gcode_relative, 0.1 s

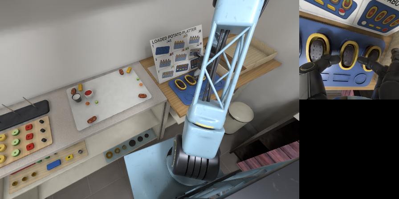R 558 -418 48, 17 -11 -98, 31 -94 16, 44, tips 0 -35 157, 30 121 160, 0 32 160, -30 118 163. Camera 8 178 762, 54 -20 -82, -35 -94 0

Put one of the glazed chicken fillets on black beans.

G91 G1 X0.0 Y0.0 Z8.0 A0.0 B0.0 C0.0 S44.3
M100 (ring) 0.0 -0.8 1.1
